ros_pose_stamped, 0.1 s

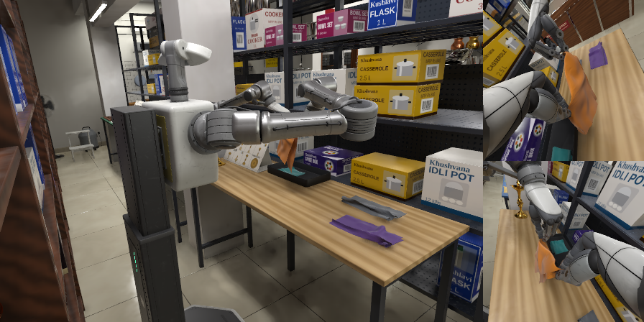R 602 -34 332, -23 21 -95, 67 74 0, 0, tips 17 41 135, 19 54 135, 7 48 68, -11 47 60. L 599 107 303, 5 3 -100, -50 87 0, 0, tips 17 -43 135, 18 -59 136, 7 -48 69, -11 -46 62. Base. Camera -340 -1016 597, 51 82 -28, 84 -54 -6
right_pose: {position: {x: 0.6019, y: -0.0336, z: 0.3319}, orientation: {x: -0.356, y: -0.921, z: -0.055, w: 0.147}}
right_gripper: {position: 0.0000}
right_thumb: {thumb_x: 0.0168, thumb_y: 0.0407, thumb_z: 0.1352}
right_index: {index_x: 0.0188, index_y: 0.0536, index_z: 0.1352}
right_middle: {middle_x: 0.0071, middle_y: 0.0483, middle_z: 0.0675}
right_ring: {ring_x: -0.0107, ring_y: 0.0469, ring_z: 0.0604}
left_pose: {position: {x: 0.5986, y: 0.1070, z: 0.3034}, orientation: {x: -0.257, y: 0.966, z: 0.008, w: 0.026}}
left_gripper: {position: 0.0000}
left_thumb: {thumb_x: 0.0172, thumb_y: -0.0429, thumb_z: 0.1350}
left_index: {index_x: 0.0177, index_y: -0.0588, index_z: 0.1355}
left_middle: {middle_x: 0.0069, middle_y: -0.0484, middle_z: 0.0691}
left_ring: {ring_x: -0.0107, ring_y: -0.0459, ring_z: 0.0622}
base: {forward: 0.0000, left: 0.0000, turn_left: 0.000}

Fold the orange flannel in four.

right_pose: {position: {x: 0.6018, y: -0.0336, z: 0.3320}, orientation: {x: -0.356, y: -0.921, z: -0.055, w: 0.147}}
right_thumb: {thumb_x: 0.0198, thumb_y: 0.0682, thumb_z: 0.1242}
right_index: {index_x: 0.0225, index_y: 0.0289, index_z: 0.1231}
right_middle: {middle_x: 0.0071, middle_y: 0.0483, middle_z: 0.0674}
left_pose: {position: {x: 0.5986, y: 0.1069, z: 0.3034}, orientation: {x: -0.257, y: 0.966, z: 0.008, w: 0.026}}
left_gripper: {position: 0.0116}
left_thumb: {thumb_x: 0.0152, thumb_y: -0.0299, thumb_z: 0.1340}
left_index: {index_x: 0.0162, index_y: -0.0715, index_z: 0.1356}
left_middle: {middle_x: 0.0069, middle_y: -0.0479, middle_z: 0.0761}
left_ring: {ring_x: -0.0107, ring_y: -0.0448, ring_z: 0.0689}
base: {forward: 0.0002, left: 0.0000, turn_left: 0.000}
